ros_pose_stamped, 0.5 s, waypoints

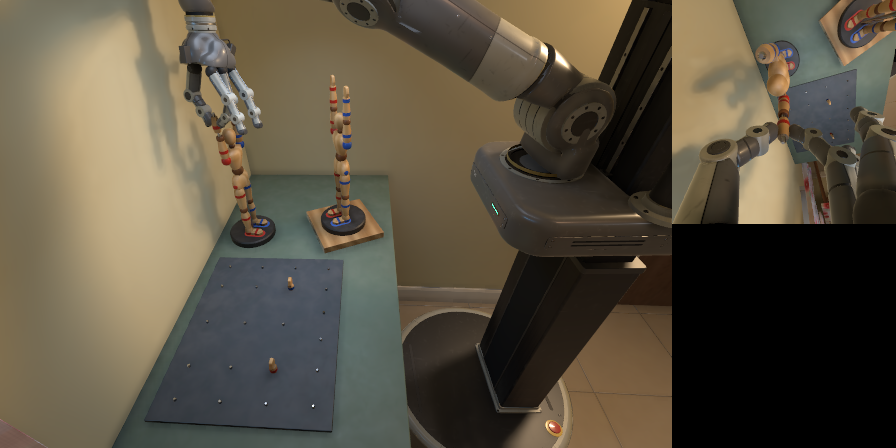R 741 -169 393, 6 15 -99, -93 37 0, 11, tips 0 -19 175, 30 95 176, 0 15 177, -30 96 176. Base. Camera 432 597 692, 4 -77 -63, -100 -2 -4
pose: {position: {x: 0.7410, y: -0.1686, z: 0.3935}, orientation: {x: -0.558, y: 0.826, z: 0.047, w: 0.068}}
gripper: {position: 0.0107}
thumb: {thumb_x: 0.0000, thumb_y: -0.0190, thumb_z: 0.1748}
index: {index_x: 0.0303, index_y: 0.0950, index_z: 0.1760}
middle: {middle_x: 0.0000, middle_y: 0.0150, middle_z: 0.1772}
ring: {ring_x: -0.0303, ring_y: 0.0958, ring_z: 0.1762}
base: {forward: 0.0000, left: 0.0000, turn_left: 0.000}

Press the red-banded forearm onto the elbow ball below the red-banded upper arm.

pose: {position: {x: 0.7412, y: -0.1691, z: 0.3841}, orientation: {x: -0.558, y: 0.826, z: 0.047, w: 0.068}}
gripper: {position: 0.0000}
thumb: {thumb_x: 0.0000, thumb_y: 0.0005, thumb_z: 0.1665}
index: {index_x: 0.0303, index_y: 0.0948, index_z: 0.1761}
middle: {middle_x: 0.0000, middle_y: -0.0162, middle_z: 0.1609}
ring: {ring_x: -0.0303, ring_y: 0.0955, ring_z: 0.1763}
base: {forward: 0.0002, left: 0.0000, turn_left: 0.001}
